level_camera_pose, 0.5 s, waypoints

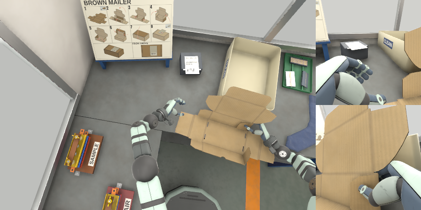R 450 961 223, -90 33 28, 20 -25 95, 0, tips 17 38 101, 15 53 105, 4 48 103, -10 48 102. L 123 922 303, 80 60 -2, -12 12 -99, 44, tips 13 -11 105, 18 -68 105, 4 -67 105, -10 -68 102. Base. Camera 1827, 0 94 33, 100 0 0
R613740306410533528520475595000t500500500i500500500m500500500r500500500 L531731326580560498488512401044t500500500i500500500m500500500r500500500 B500500500

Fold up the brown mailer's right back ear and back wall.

R602741304408533523514474596000t491519489i502477490m500497499r500501500 L531730326580560498488512401044i500499500 B520495466
